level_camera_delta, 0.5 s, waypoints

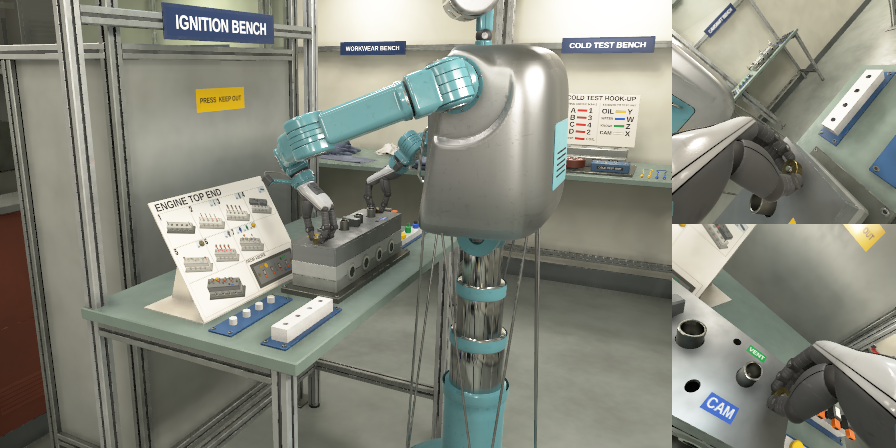R 126 421 1831, -1 100 -1, -81 0 58, 11, tips 18 33 124, 23 53 124, 7 65 126. L -44 422 1513, 1 100 0, -79 1 61, 17, tips 18 -29 124, 24 -62 125, 5 -60 125. Base. Camera 572, 0 25 97, 100 0 0

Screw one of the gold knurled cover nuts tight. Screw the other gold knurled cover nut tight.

R506502508501515499489t499518494i499496498m499485494 L496500496499512501486t493480493i498512496m501507497 B500500500
